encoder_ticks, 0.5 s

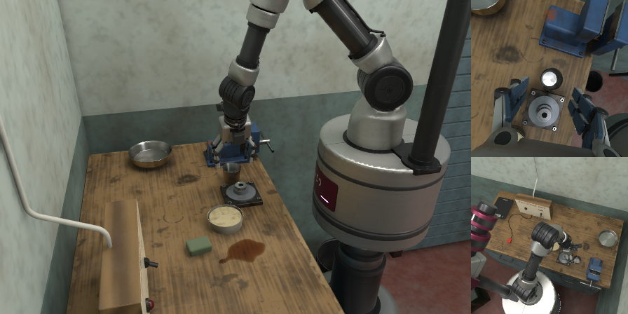R joints 16 36 127 -53 22 121, 380 -183 107, -2 -31 -95, -100 -4 4, 88. Torso joints 121. Camera 619 898 754, -19 -84 -50, -97 22 0
2233,2454,3489,1445,2299,3426,88,121

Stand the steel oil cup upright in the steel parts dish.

2265,2487,3486,1315,2289,3600,88,121
